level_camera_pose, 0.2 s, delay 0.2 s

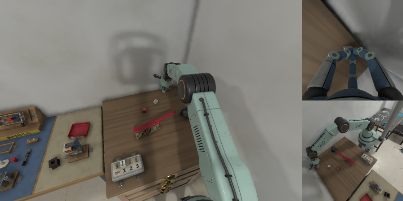R 104 601 767, -5 90 43, 80 -22 56, 0, tips 0 -5 147, 5 4 148, -6 4 147. Base. Camera 638, 0 70 72, 100 0 0
R526650442495590543580478556000t500500500i500500500m500500500 B500500500

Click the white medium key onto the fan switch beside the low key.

R526651442494591542580479556028t500520486i475485479m524486480
